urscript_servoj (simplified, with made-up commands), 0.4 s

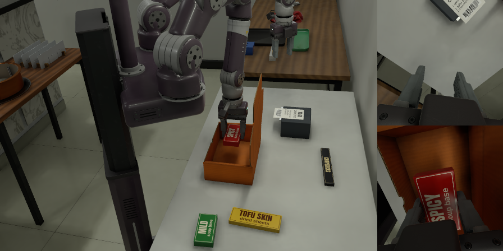R joints -36 43 38 113 0 -14 -25, 257 -48 917, 0 0 -100, 87 -50 0, 55. L joints 3 49 13 70 0 48 -92, 564 213 1072, 0 0 -100, -100 0 0, 51. Torso joints 882. Base. Camera -111 -1099 1666, 16 83 -53, 97 -25 -8
right: servoj([-0.6202, 0.7472, 0.6677, 1.9682, -0.0035, -0.2467, -0.4277])
right: rq_move(106)
left: servoj([0.0455, 0.8602, 0.2244, 1.2213, -0.0021, 0.8303, -1.6139])
left: rq_move(116)
set_torso([0.882])
set_base([0.000, 0.000, 0.0000])

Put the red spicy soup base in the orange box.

right: servoj([-0.6130, 0.9140, 0.6984, 1.8247, -0.0025, -0.3006, -0.4356])
right: rq_move(112)
